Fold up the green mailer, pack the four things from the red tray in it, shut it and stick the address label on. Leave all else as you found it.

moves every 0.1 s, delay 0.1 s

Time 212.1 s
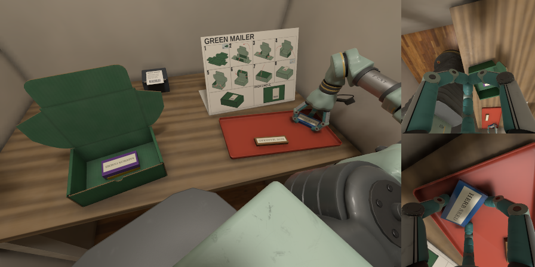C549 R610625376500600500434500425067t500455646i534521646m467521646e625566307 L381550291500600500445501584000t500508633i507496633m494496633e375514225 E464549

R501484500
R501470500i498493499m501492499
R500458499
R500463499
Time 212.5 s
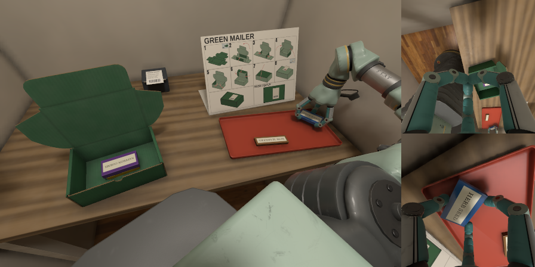C549 R610618377500600500434500425067t500454646i534520646m467520646e625565308 L381550291500600500445501584000t500508633i507496633m494496633e375514225 E464549

R499478498
R500492499
R500497499
hold
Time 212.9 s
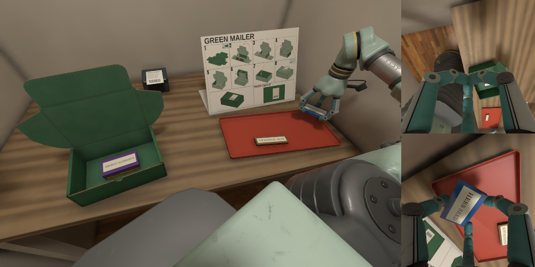C549 R610611377500600500434500425067t500454646i534520646m467520646e625562308 L381550291500600500445501584000t500508633i507496633m494496633e375514225 E464549

hold
R480493492500497500500
R460488485500494500500e499503501
R442486479500491500500
R437489477501489500500
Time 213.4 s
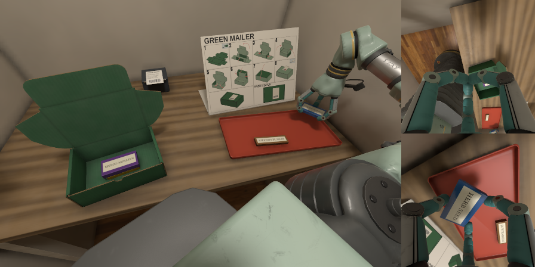C549 R605610375500600500436500423067t500454646i534520646m467520646e624562308 L381550291500600500445501584000t500508633i507496633m494496633e375514225 E464549

R435492477500488500500
R435493477500487501500
R435493477499488501500
R435493477500488501500
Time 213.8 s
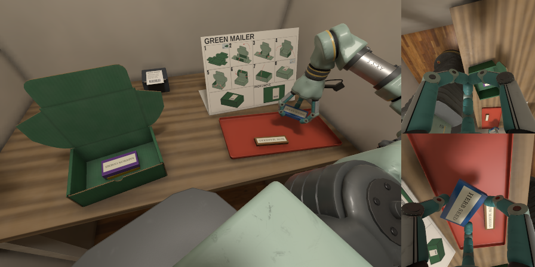C549 R584607368500600500447500415067t500454646i534520646m467520646e623562311 L381550291500600500445501584000t500508633i507496633m494496633e375514225 E464549

R435492477500488500500
R435492478500487500500i499493499
R435491478500487501500
R435492478500487501500
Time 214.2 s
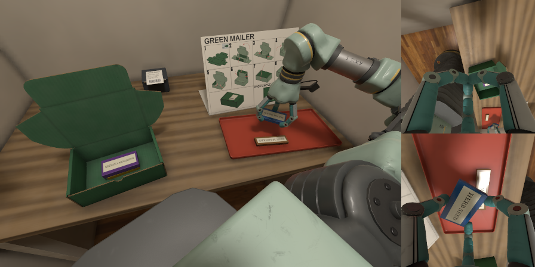C549 R562605361501600500460501409067t500454646i534520646m467520646e618558320 L381550291500600500445501584000t500508633i507496633m494496633e375514225 E464549

R435492478500488501500
R434492478500488500500e456473543
R434491478499488501500
R434491479500487501500
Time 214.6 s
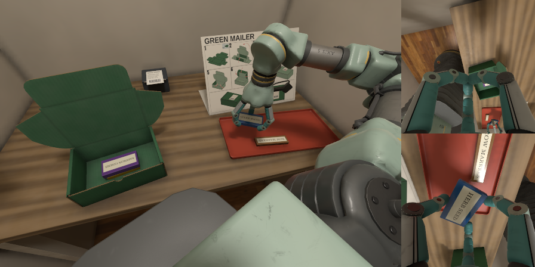C549 R540603354500600500473500404067t500454646i534520646m467520646e607551334 L381550291500600500445501584000t500508633i507496633m494496633e375514225 E464549

R435492478500487501500
R435493478500487500500
R435494478500488500500e432482533
R434494479500488501500e430483528
